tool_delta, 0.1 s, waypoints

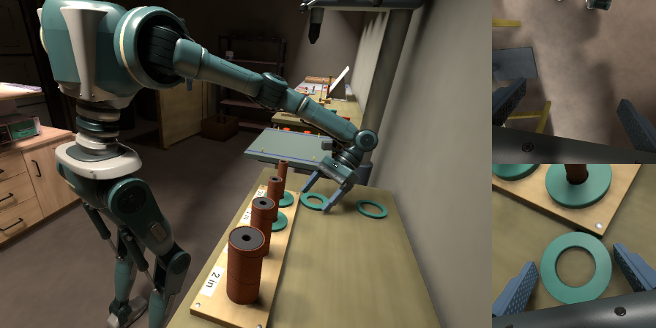R 223 393 627, -58 78 -24, -38 0 93, 91. L -259 167 1060, 0 100 0, -81 0 59, 110. Base. Camera 408, 2 43 90, 100 -6 0

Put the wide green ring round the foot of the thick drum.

R498499501500500501486 L499499500 B500500500
